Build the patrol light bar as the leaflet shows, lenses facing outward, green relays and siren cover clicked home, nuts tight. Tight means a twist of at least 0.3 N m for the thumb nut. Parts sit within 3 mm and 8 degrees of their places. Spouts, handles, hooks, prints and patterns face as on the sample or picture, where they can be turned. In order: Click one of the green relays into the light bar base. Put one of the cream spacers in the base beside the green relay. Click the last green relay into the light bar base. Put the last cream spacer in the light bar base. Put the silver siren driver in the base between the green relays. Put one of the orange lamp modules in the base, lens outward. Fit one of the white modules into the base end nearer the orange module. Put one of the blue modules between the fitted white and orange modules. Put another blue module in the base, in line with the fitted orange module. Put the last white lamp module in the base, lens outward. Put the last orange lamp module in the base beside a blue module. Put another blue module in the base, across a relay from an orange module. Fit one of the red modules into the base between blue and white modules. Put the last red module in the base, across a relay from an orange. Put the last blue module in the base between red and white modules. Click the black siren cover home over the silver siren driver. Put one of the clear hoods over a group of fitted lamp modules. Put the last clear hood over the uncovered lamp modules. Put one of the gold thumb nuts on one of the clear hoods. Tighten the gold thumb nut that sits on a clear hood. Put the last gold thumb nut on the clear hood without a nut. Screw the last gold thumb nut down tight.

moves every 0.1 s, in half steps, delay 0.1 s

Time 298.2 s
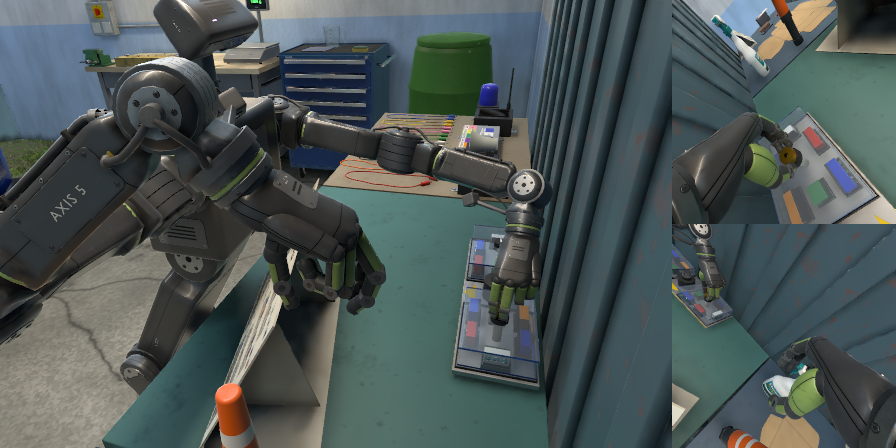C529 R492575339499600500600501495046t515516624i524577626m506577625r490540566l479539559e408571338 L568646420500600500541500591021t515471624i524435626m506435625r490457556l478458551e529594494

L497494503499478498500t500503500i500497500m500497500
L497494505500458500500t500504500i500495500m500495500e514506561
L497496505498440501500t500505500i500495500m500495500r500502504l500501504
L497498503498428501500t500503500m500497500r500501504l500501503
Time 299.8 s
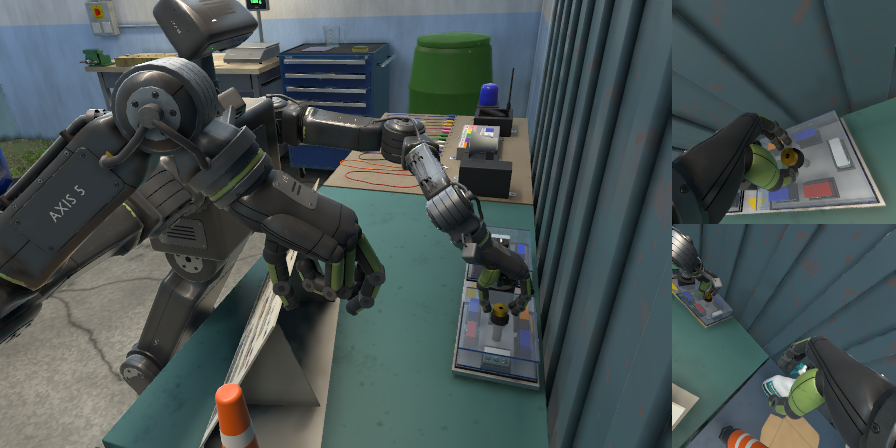C529 R492575339499600500600501495046t515516624i524577626m506577625r490540566l479539559e408571338 L568646419500600499401500486032t515477625i524429626m506430625r490459566l479461559e529590491

L497500503503412501500
L495500504503426501500
L496500506500450500500
L496498506500478500500
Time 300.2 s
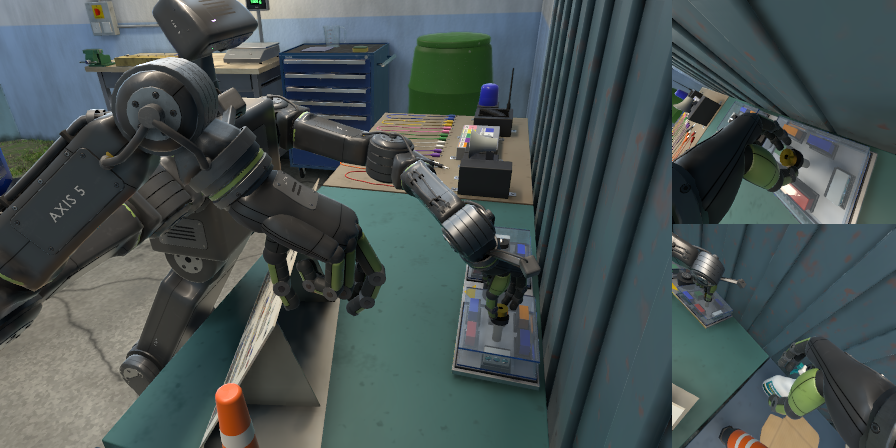C529 R492575339499600500600501495046t515516624i524577626m506577625r490540566l479539559e408571338 L568646419500600500427500431032t515477625i524429626m506430625r490459566l479461560e518591473

L497498505
hold
Lt500498500i499503500m500501500
Lt500495500i499507500m500505500
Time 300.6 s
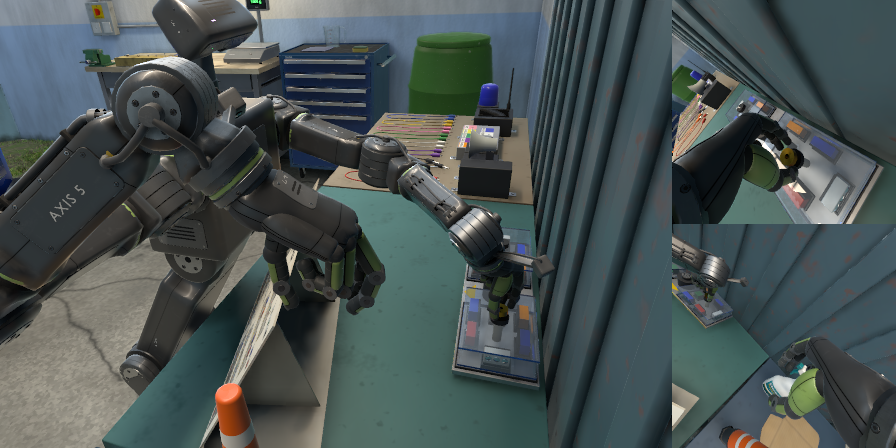C529 R492575340499600500600501495046t515516624i524577626m506577625r490540566l479539559e408571338 L568646420500600500431500428032t515477625i524429626m506430625r490459566l479461560e518591472

L496500501t500495500
L497500503500502500500t500495500m500505500
L497498505500504500500t500496499i500503499m500501499r500500499
L499498504500516500500t500491497i500506498m500503498r500500497l500499498e512494517
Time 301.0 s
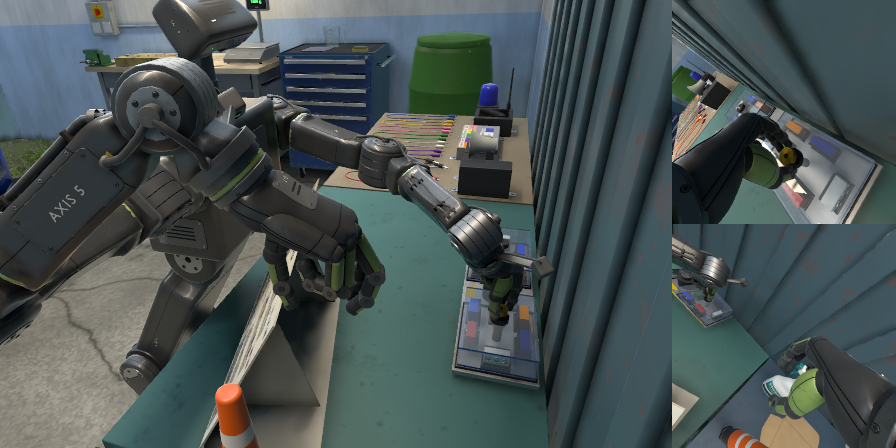C529 R492575339499600500600501495046t515516624i524577626m506577625r490540566l479539559e408571338 L568646419500600500430500428023t515472625i523435626m506434626r490459566l479461560e518591472

L499498503500534500500t500490497m500504498l501500497
L499496504497558499500t500490497i499506498r500500497l501499497
L499496504497580499500t501488497i499506498m500505498r500500497l501499497
L499496504500594500500t501487496i499507498m500506498r500500497e543492591
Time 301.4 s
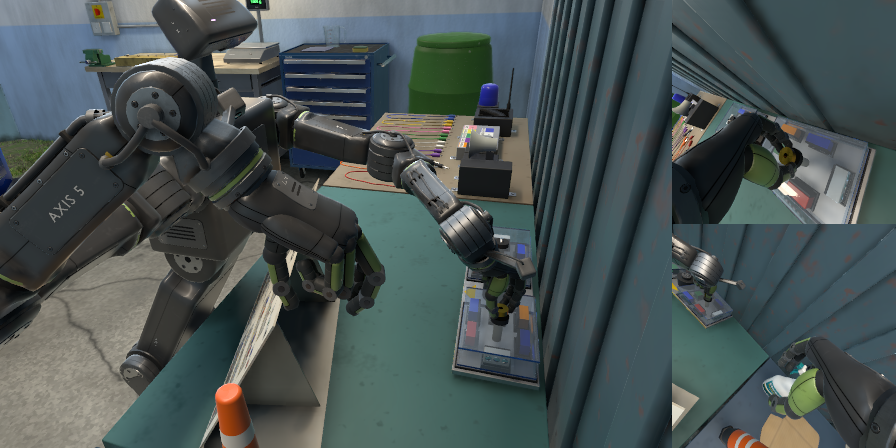C529 R492575339499600500600501495046t515516624i524577626m506577625r490540566l479539559e408571338 L568647419500600499410500456020t516471624i524436625m506435624r490459563l479460557e527591486

L499496504500598500500t501484496i499508498r500500497l500500498
L499496503499600498500t500483495m499507498r500500497l500500498
L499494503497600499500t499482494i498509497l500500498e520496580
L499494503498596501500i498510497m499508497r500499497l500499498
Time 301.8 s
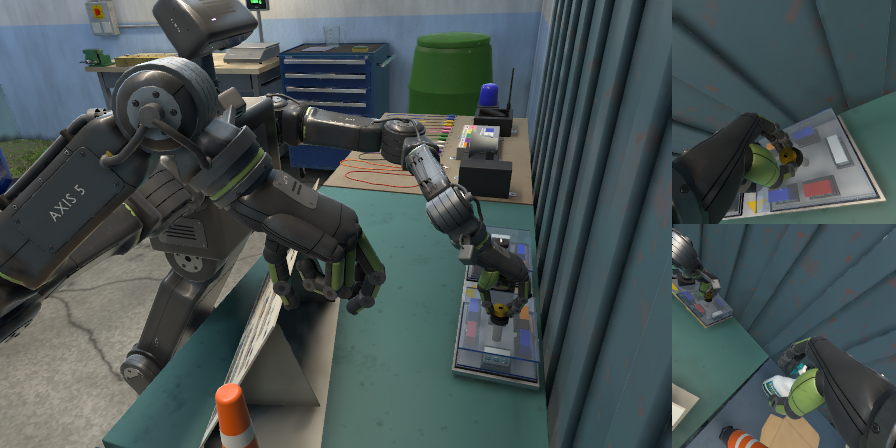C529 R492575339499600500600501495046t515516624i524577626m506577625r490540566l479539559e408571338 L568647419500600500404500528019t517470624i524436625m506435625r490460559l479460554e533589506

L499496503498590501500t499484495l500499498e507496548
L499494503497584499500t499486496i499510497m500507497e504492537
L499494503497576499500r499499499l500499499
L499494503497572499500t499487496i499509497l500499499
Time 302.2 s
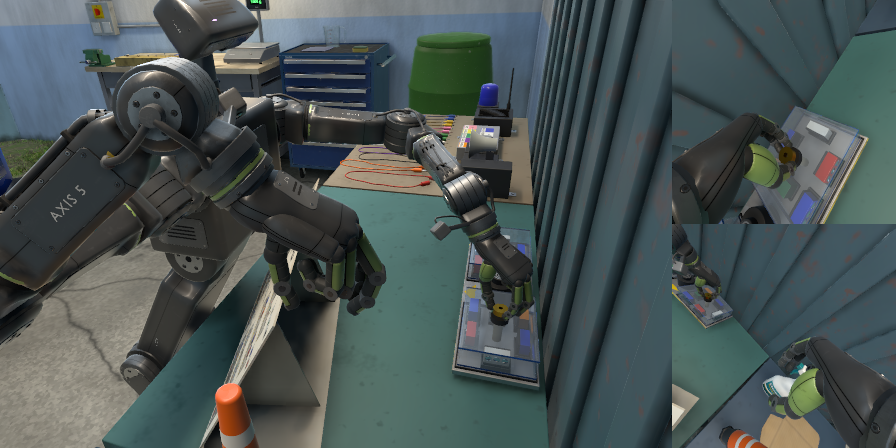C529 R492575339499600500600501495046t515516624i524577626m506577625r490540566l479539559e408571338 L568647420500600500442500582019t516469624i524436625m505435625r490459557l478459552e534589514

L499494503497570499500t500488497i499508498m501507498
L499494503500570500500r500499499
L499494503500572500500
L499496503498570501500t500489497m500507498
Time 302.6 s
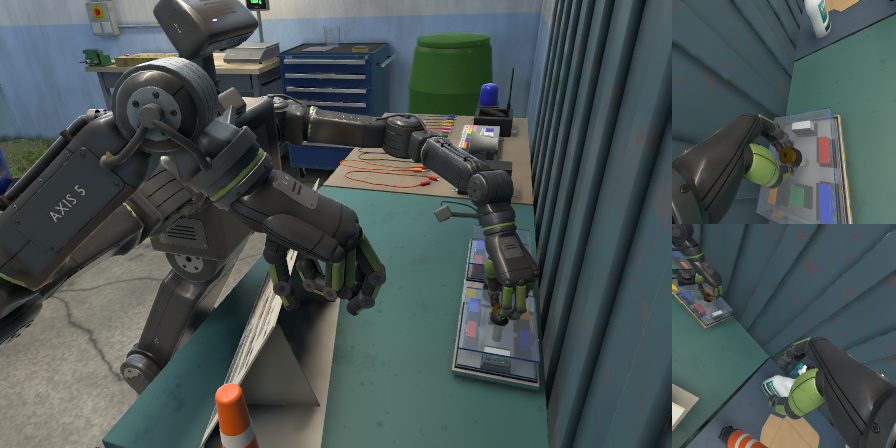C529 R492575339499600500600501495046t515516624i524577626m506577625r490540566l479539559e408571338 L568647420500600501492499600019t515470624i524436625m507435625r490458556l478458551e533594510

L499496503497568499500t500491497i498507498m499505498
L499496503499562498500t499492497i499506498m500504498
L499496503499540498500t499493498i499505498
Lt499491498
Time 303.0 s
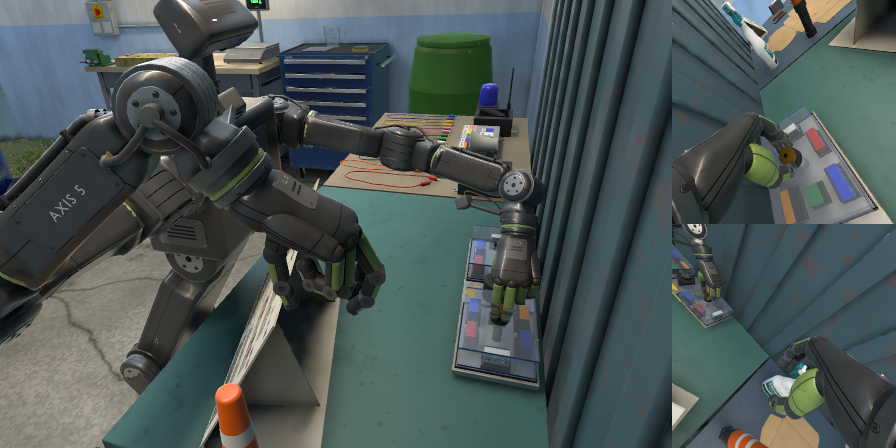C529 R492575339499600500600501495046t515516624i524577626m506577625r490540566l479539559e408571338 L568647420500600500538500592020t515471624i524437625m506435625r490457556l478458551e529594495

L497494505500504500500t500487496i499506498m500505498
Lt500484495i499508498m499506498
Lm499507498
Lt500488497i499507498m500506498
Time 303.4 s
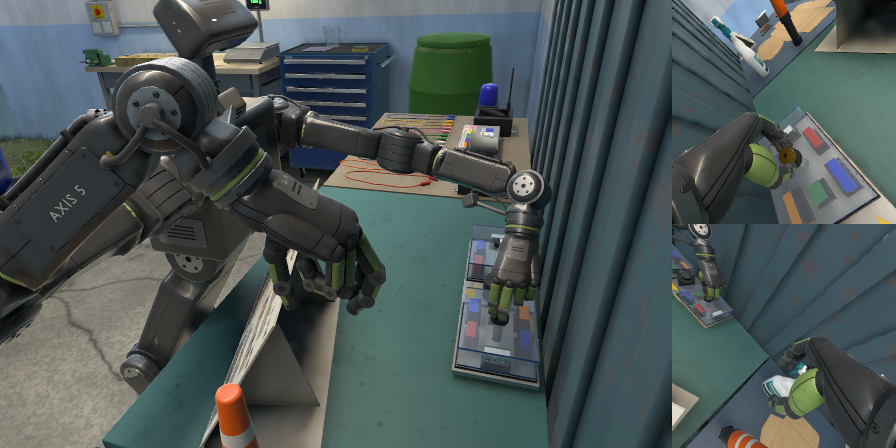C529 R492575340499600500600501495046t515516624i524577626m506577625r490540566l479539559e408571338 L568647420500600500542500591019t515470624i524437625m506435625r490457556l478458551e529594494

Lt500496499i499503499m500502499
L497494503500496500500t500501500i500499500m501499500
L499494503502480499500t500503500i500497500m500497500
L499494504502460499500t500504500i500495500m500495500e514498556
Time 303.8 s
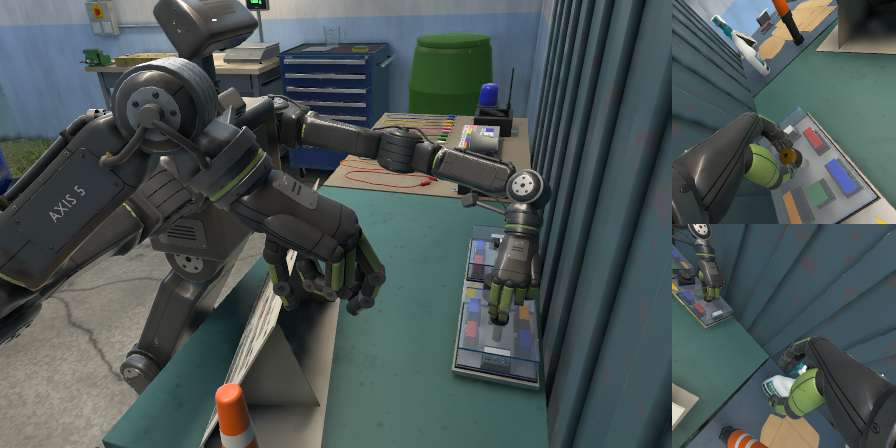C529 R492575339499600500600501495046t515516624i524577626m506577625r490540566l479539559e408571338 L568646419500600500535500594023t515472624i524435625m507433625r490457556l478458551e530594497

L497496505499442498500
L497498505498428501500m500498500
L496498501498424501500i500498500r500501502l500501501
L496498499498428501500t500501500r500501504l500502503
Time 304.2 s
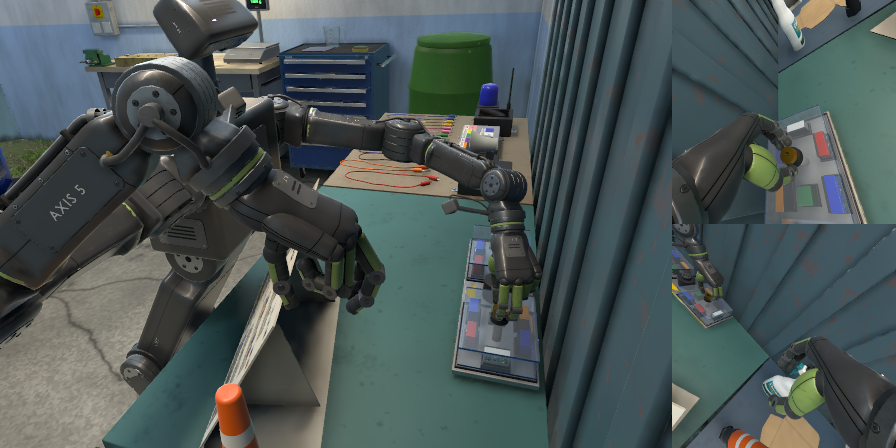C529 R492575340499600500600501495046t515516624i524577626m506577625r490540566l479539559e408571338 L568646420501600500486500599030t515475624i524431625m507430625r490458556l478458551e533592512

L496498501499430503500l501502506
L499498503501428502500t500501500r500501506l501501503e500500500
L499498503500422500500l500500502
L499498503500418500500r500501505l500500502
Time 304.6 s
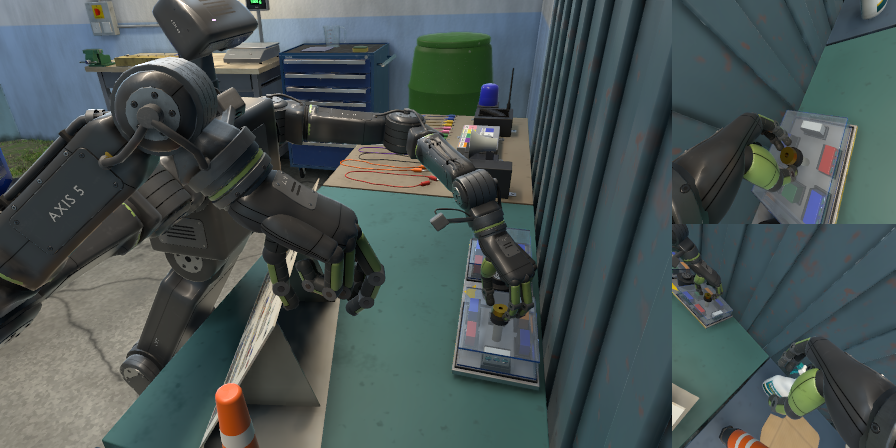C529 R492575339499600500600501495046t515516624i524577626m506577625r490540566l479539559e408571338 L568646420500600500436500577031t515476624i524430625m507430625r490459563l478460556e534590513

L501498502500410500500r500500502
L500500500500402500500r500500502
L498500501500398500500t500501500l500500502
L499498503500398500500e476502407
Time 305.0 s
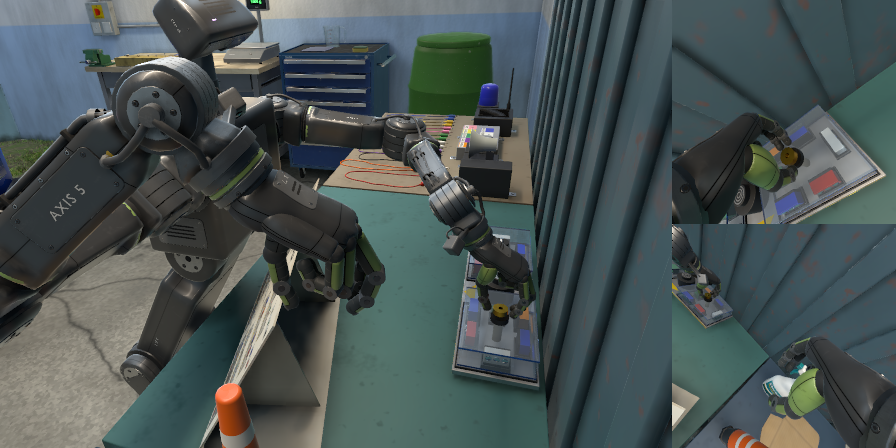C529 R492575339499600500600501495046t515516624i524577626m506577625r490540566l479539559e408571338 L568646419500600500401500516031t515476624i524430625m507430625r490459566l478460558e532591501

L499498503501398502500
L499498503501400502500l501501501
L495500504501412502500
L497500503501424502500
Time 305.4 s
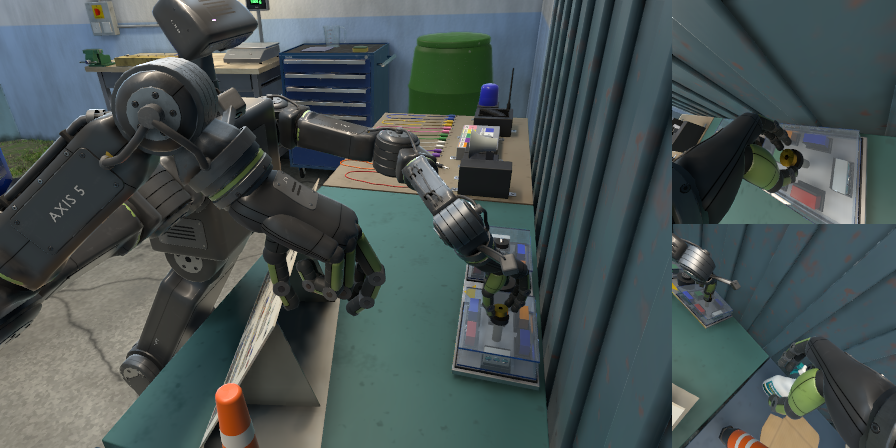C529 R492575339499600500600501495046t515516624i524577626m506577625r490540566l479539559e408571338 L569646419500600499416500446032t515477624i524430625m507430625r490460566l479461560e523592480

L497500505501446502500
L496500506502476499500
hold
hold
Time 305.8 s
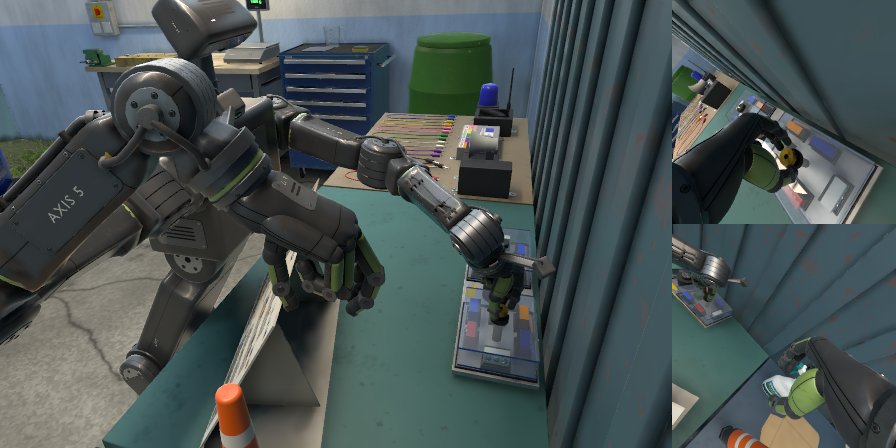C529 R492575339499600500600501495046t515516624i524577626m506577625r490540566l479539559e408571338 L568646419501600500431501427032t515477624i524430625m507430625r490460566l479461560e517591471

hold
L497498503t500496500i499505500m500505500
hold
L495498504i500505500m500505500
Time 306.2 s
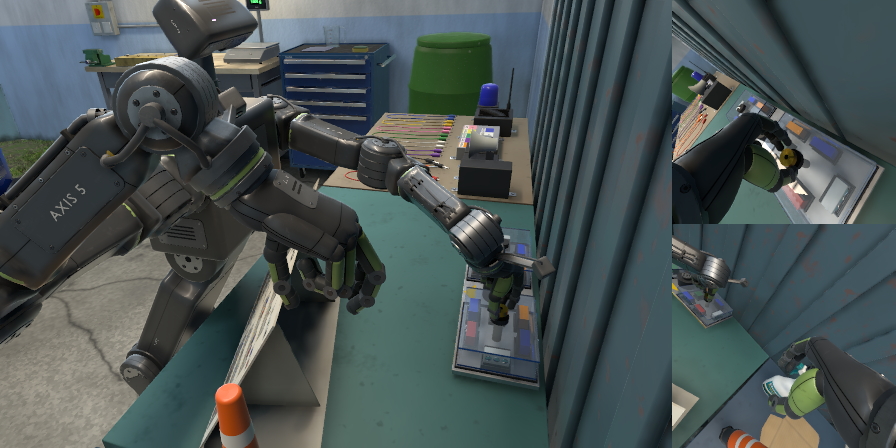C529 R492575339499600500600501495046t515516624i524577626m506577625r490540566l479539559e408571338 L568646419501600500431501428026t515475624i524433625m507433625r490460566l479461560e517591471

Lt500499500i500501500m499500500
Lt501494499i500502499m500502499r500500499l500500499
Lt501486497i499506498m500505498r500500497l500500497
Lt502482495i499508498m500508497l501500497
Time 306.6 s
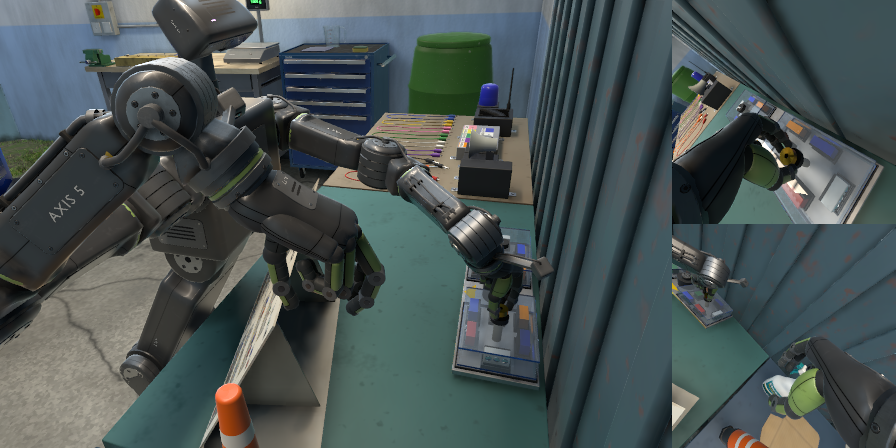C529 R492575339499600500600501495046t515516624i524577626m506577625r490540566l479539559e408571338 L568646419500600500431501428021t515472624i524436625m506436624r490460565l479461559e517592471

Li499507498r500500497
L499498504t502481494i499510497m499508497r500500497l501499497
L499498504498502501500
L499496504498514501500r500500497
L499496504500534500500r500500497l500500498e528496541
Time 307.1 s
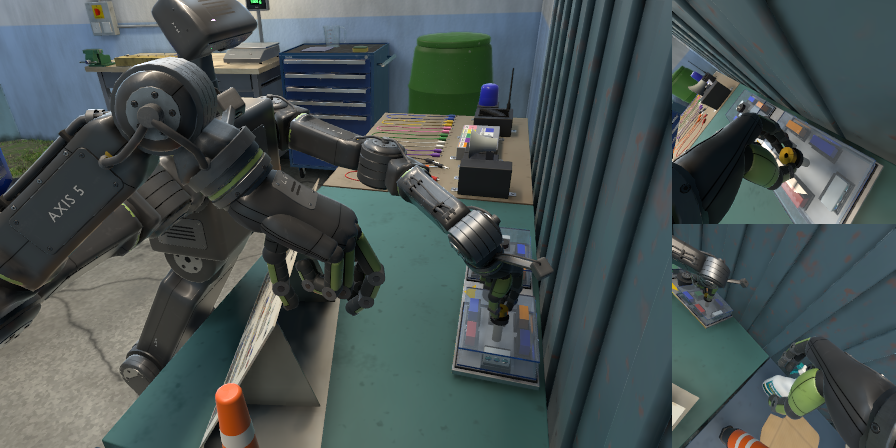C529 R492575339499600500600501495046t515516624i524577626m506577625r490540566l479539559e408571338 L568646419500600500429500429019t515471624i524437625m506437624r490460561l479460555e519592473

L499496504499556498500
L499496504499578498500t501482495m500506498r500499497l500500498
L499496503500592500500t501483495i498509498l500499498
L499496503500600500500t501484495i498508498m500505498e536492591
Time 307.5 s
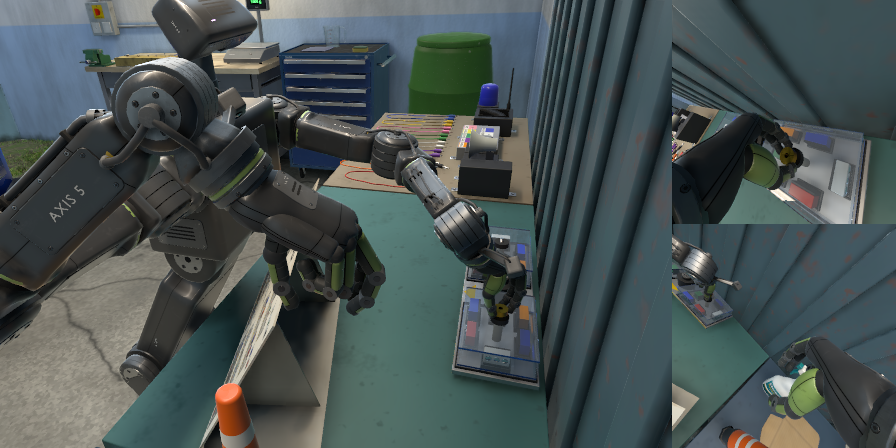C529 R492575339499600500600501495046t515516624i524577626m506577625r490540566l479539559e408571338 L568647420501600500405501469019t516471624i524437625m506438624r490459558l479460552e528592491

L499496503500602500500t501485496r499499499l500499499
L499496503498602501500t500487496m500504498l500499499
L497496503498598501500t499488497i499508498m500504499r499498499e514496569
L497496503497592499500i500507498
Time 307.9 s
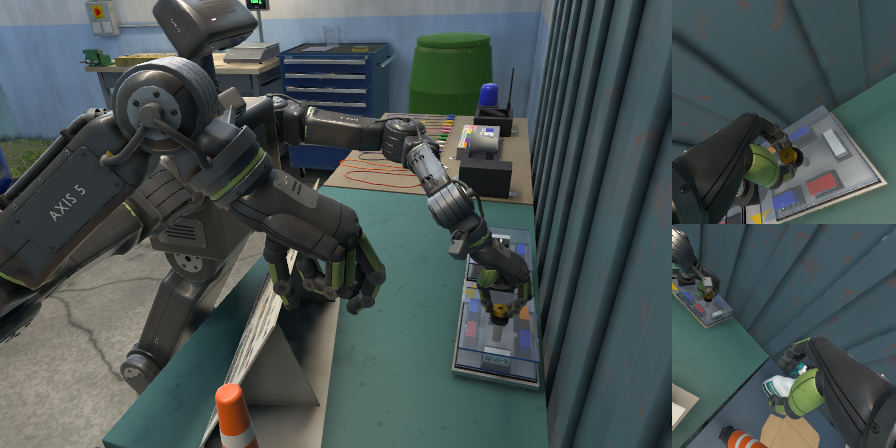C529 R492575339499600500600501495046t515516624i524577626m506577625r490540566l479539559e408571338 L568647420500600501410500543019t516471624i523436625m506437624r490458556l478459551e533590509

L496496501497586499500t499489497e505492534
L496496501498580501500
L497496503498574501500t500491498
L497496503497572499500t500492498i499507498m500504498
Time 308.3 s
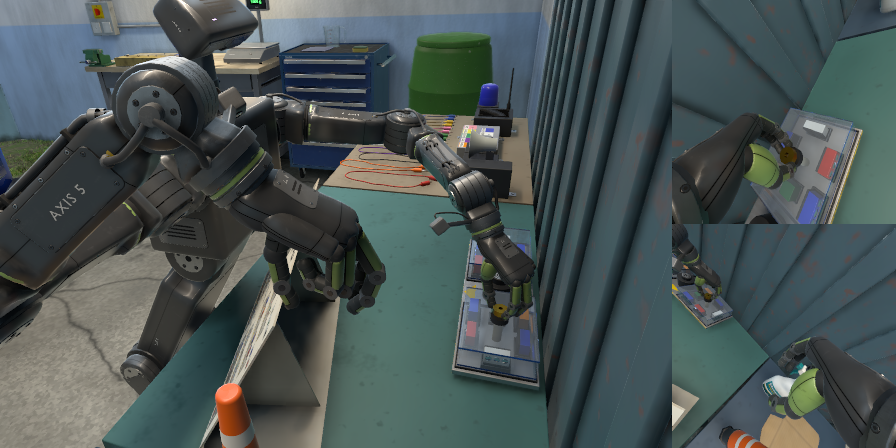C529 R492575339499600500600501495046t515516624i524577626m506577625r490540566l479539559e408571338 L568647420500600501453499588019t515471624i524436625m506437625r490457556l478458550e534591514

L497496503499572498500
L497496503500572500500t500492498i499506498
L497496503498572501500
L499496503498568501500i499507498
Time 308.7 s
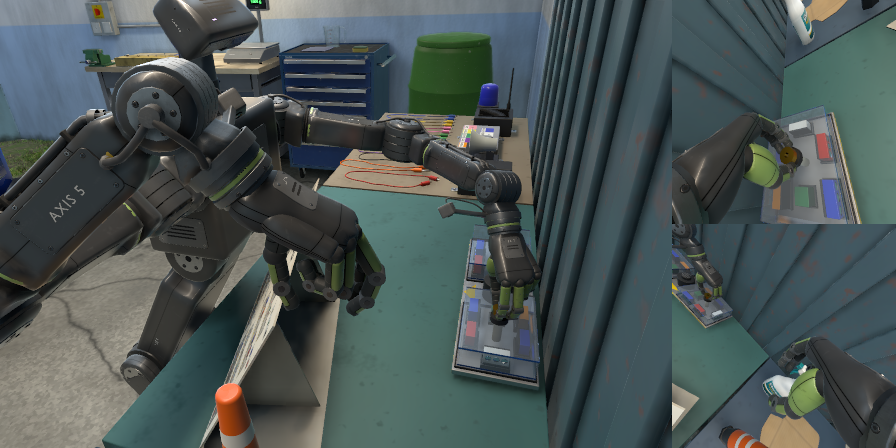C529 R492575339499600500600501495046t515516624i524577626m506577625r490540566l479539559e408571338 L568647420500600500505500600020t515471624i524436625m506436625r490457556l478458550e532595507

L497496503500562500500t500490497m500505498
L497496503499540498500i499508498
L497496503499516498500t501489497
Lt501487497i499508498m500506498
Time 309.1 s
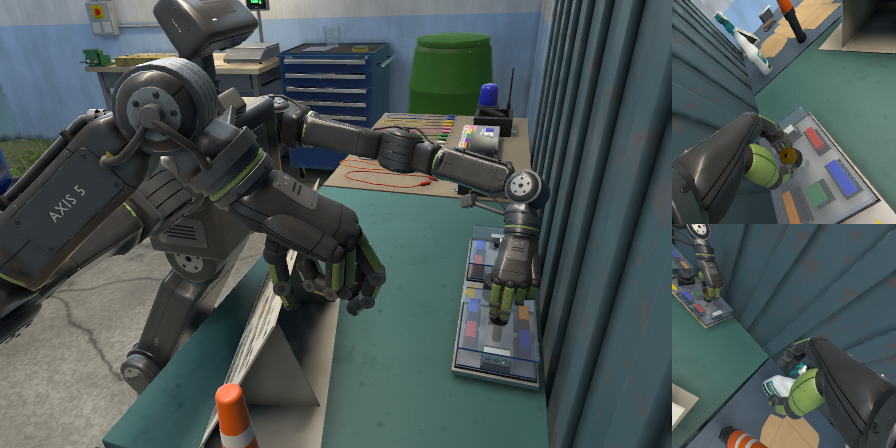C529 R492575339499600500600501495046t515516624i524577626m506577625r490540566l479539559e408571338 L568647420500600500540500591020t515471624i524436625m506437625r490457556l478458550e529594495

hold
Lt501489497i499507498m500505498
L497494503t500496499i499503499m500502499
L497494503500498500500t500501500i500499500m500499500
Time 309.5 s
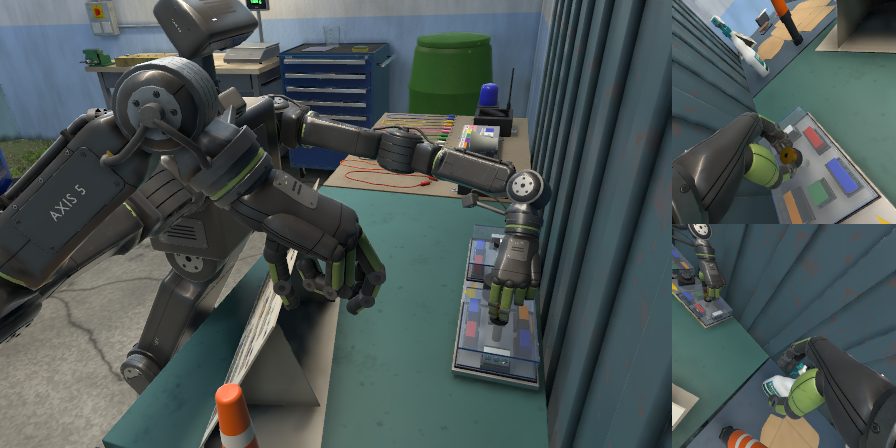C529 R492575340499600500600501495046t515516624i524577626m506577625r490540566l479539559e408571338 L568647420500600500541500591019t515471624i524436625m506437625r490457556l478458550e529594494

L497494505500480500500t500503500i500497500m500497500
L497494505502460499500t500505500i500495500m500495500e514504556
L497496505500442500500
L497498503500428500500t500502500i500497500m500497500
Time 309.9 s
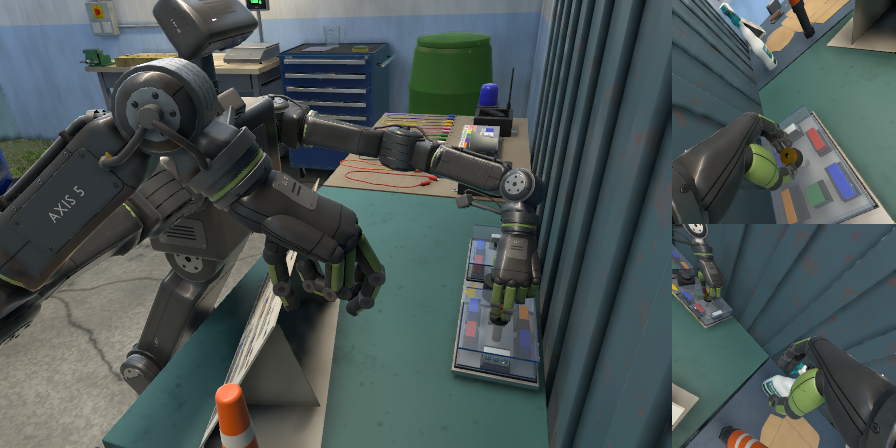C529 R492575339499600500600501495046t515516624i524577626m506577625r490540566l479539559e408571338 L568646420501600501521499598028t515476624i524432625m506433625r490457556l478458550e532595505

L496498501498424501500i500498500m500498500r500501502l500501501e511478553
L498498501498426501500r500502506l501502505
L496498501499428503500r500501504l500502504e504482513
L496498501499426503500m500499500r501503504l501501506
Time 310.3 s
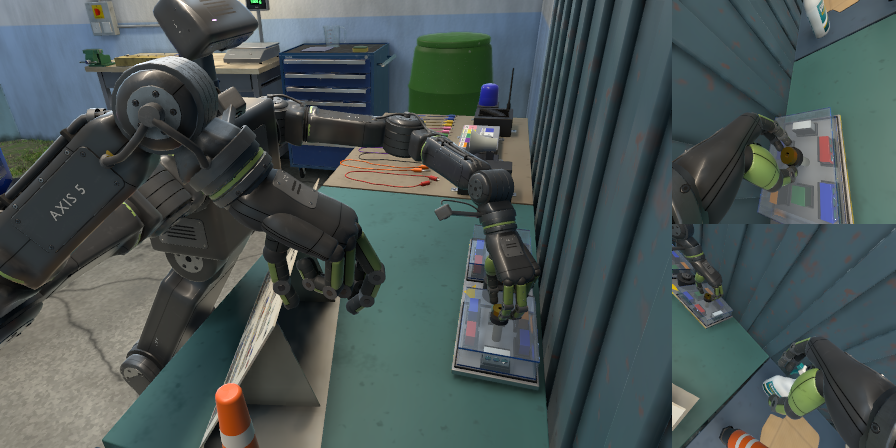C529 R492575340499600500600501495046t515516624i524577626m506577625r490540566l479539559e408571338 L568646420501600501466500594031t514477624i524430625m506430625r490459559l478460553e534590514

L499498503500424500500r500501505
L501498502500420500500l501500504
L501498502500412500500r500499503
L499498503500404500500r500500502e491496434
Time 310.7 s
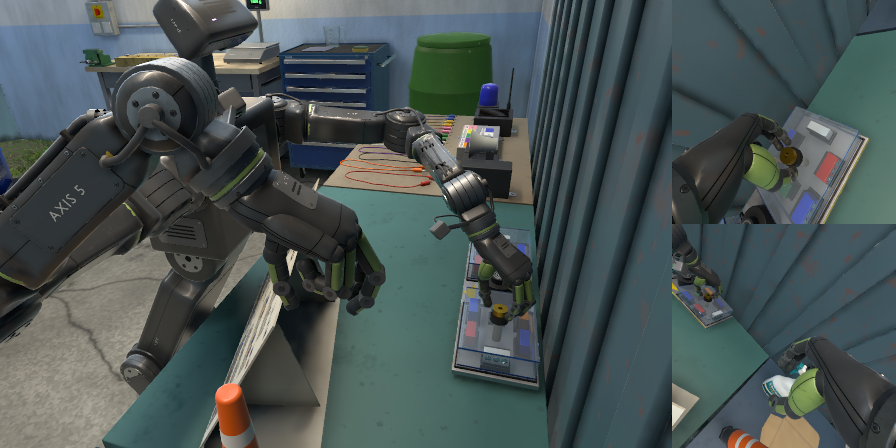C529 R492575339499600500600501495046t515516624i524577626m506577625r490540566l479539559e408571338 L568646420500600500419500559032t514477624i524430625m506430625r490460565l479461559e533588509

L499498503500400500500r500500501
L499498503500398500500
L498500501501398502500e465506400
L497498503503400501500
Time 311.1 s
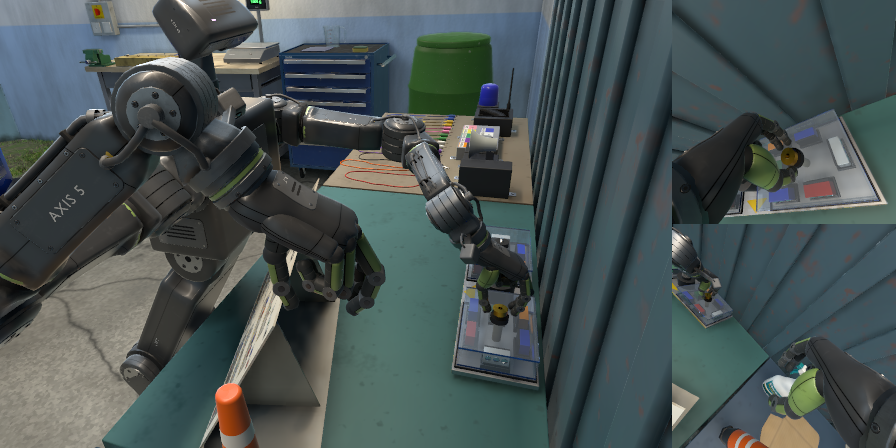C529 R492575339499600500600501495046t515516624i524577626m506577625r490540566l479539559e408571338 L568646420500600499401500488032t514477624i524430625m506430625r490460566l479461559e529589491

L497498503503412501500
L497500503501424502500
L495500504500446500500
L495500504500476500500
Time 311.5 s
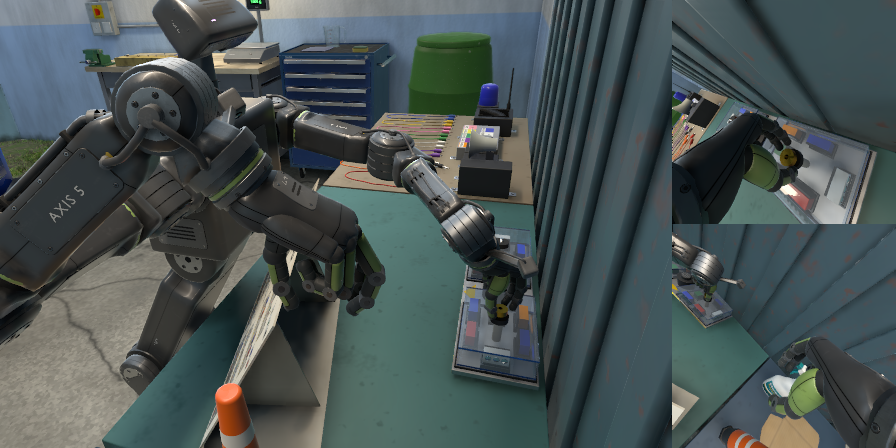C529 R492575339499600500600501495046t515516624i524577626m506577625r490540566l479539559e408571338 L568646419500600500427500432032t514477624i524430625m506430625r490460566l479461559e518590472

L497498505
L497498505500500500500
L497498505
Lt501495500i500505500m500504500
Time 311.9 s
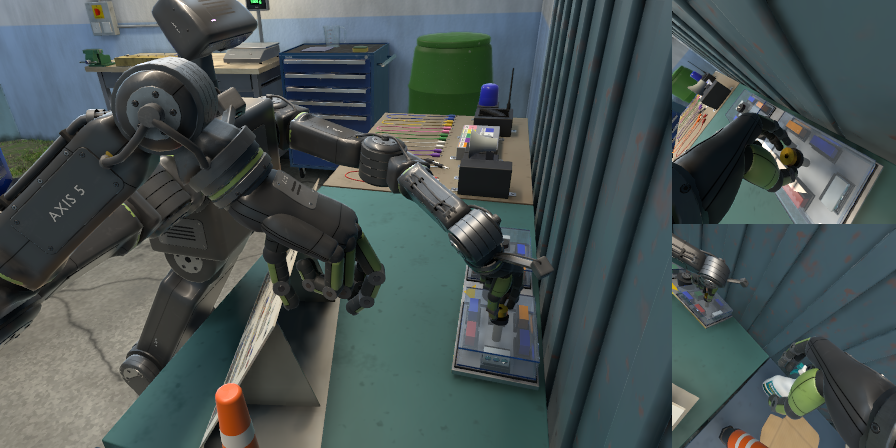C529 R492575340499600500600501495046t515516624i524577626m506577625r490540566l479539559e408571338 L568646420500600500431500428032t514477624i524430625m506430625r490460566l479461559e518590471

hold
L497500503i500505500m500504500
L499500504500504500500t500496500i500505500m500504500
L499498504500516500500t500501500i500502500m500504500
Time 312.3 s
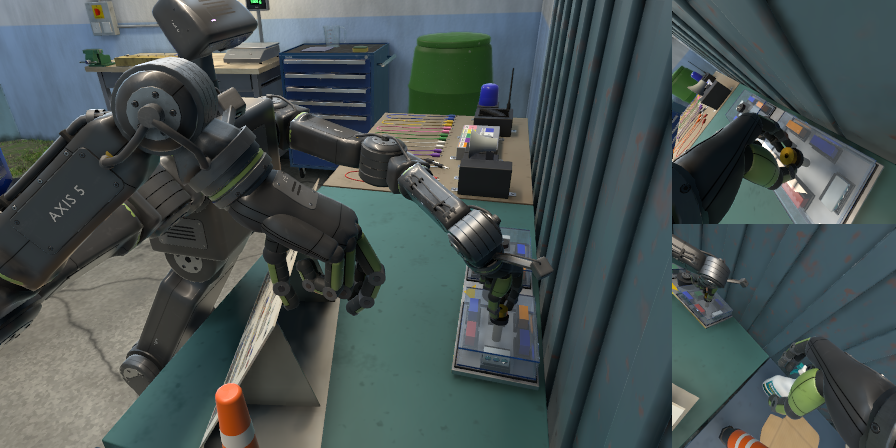C529 R492575339499600500600501495046t515516624i524577626m506577625r490540566l479539559e408571338 L568647419500600500430500428023t515473624i524434626m506434625r490460566l479461559e518590472

L499496504500532500500t500497499i500502499m500501500
L499498504500556500500t501489497i499505498m500503498r500500498l500500499e540494563
L497498505498578501500t501481494i498508497m500506497r500500497l500500497
L497496505498592501500t500480494i498509498m500507497
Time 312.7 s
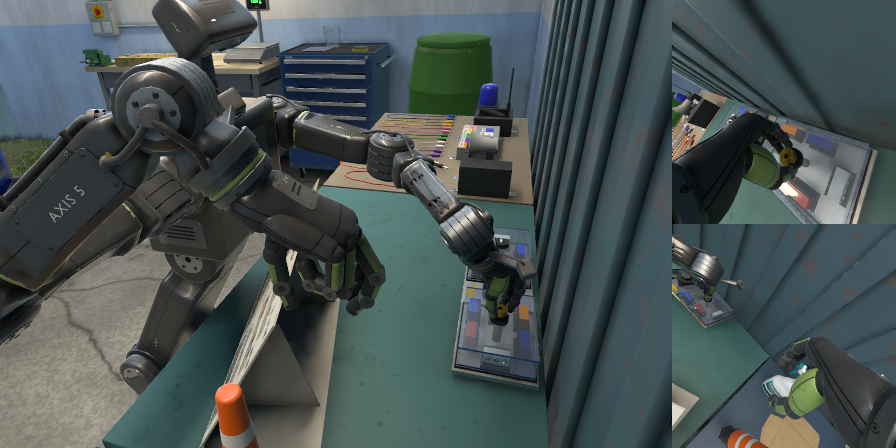C529 R492575339499600500600501495046t515516624i524577626m506577625r490540566l479539559e408571338 L568647419500600501411500455020t516471624i524437625m506436625r490460565l479461559e526590486

L499496504500598500500t500479493i499510497m500508497r500500497e536488591
L499496504500598500500t500477492i499512496m500509496r500500497l501499498
L499494504498600501500l501499498
L499494504498598501500t499477492i498512496m500511496r500500497l501499498e513500572
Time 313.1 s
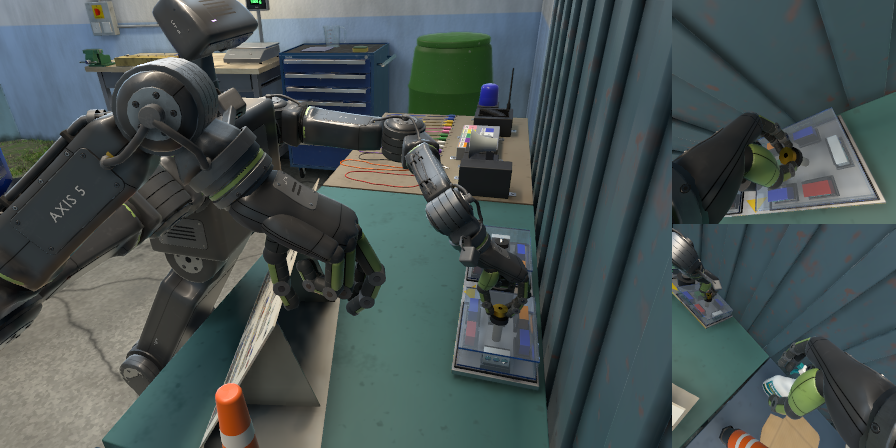C529 R492575339499600500600501495046t515516624i524577626m506577625r490540566l479539559e408571338 L568647419500600501403500526018t517470624i524437625m506436624r490460561l479460555e533588505

L499494504497590499500l500500498
L499494504497584499500r500499497l500500498e505490534
L499494504498578501500
L499494504498572501500m499512495r500499498l500499498
